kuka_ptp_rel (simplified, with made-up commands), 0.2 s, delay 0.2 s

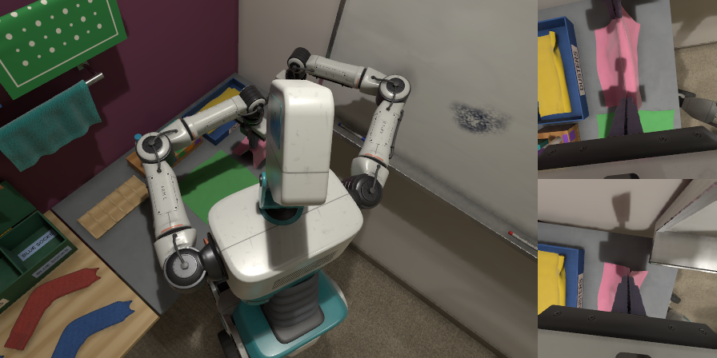R joints 118 49 -118 91 -75 82 -77, 513 -303 843, 6 -2 -100, -91 -40 -5, 2. L joints 97 -3 -86 80 -89 87 18, 434 -122 844, 11 -12 -99, -91 -42 -5, 2. Torso joints 207. Base. Camera -209 239 1799, 44 -30 -85, -46 -89 8

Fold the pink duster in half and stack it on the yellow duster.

R: PTP_REL {A1 2.20, A2 0.29, A3 1.58, A4 -0.12, A5 -0.37, A6 0.21, A7 0.31}
R: GRIP(0.0)
L: PTP_REL {A1 3.16, A2 0.02, A3 0.94, A4 -0.45, A5 -0.39, A6 1.44, A7 -0.11}
L: GRIP(1.9)
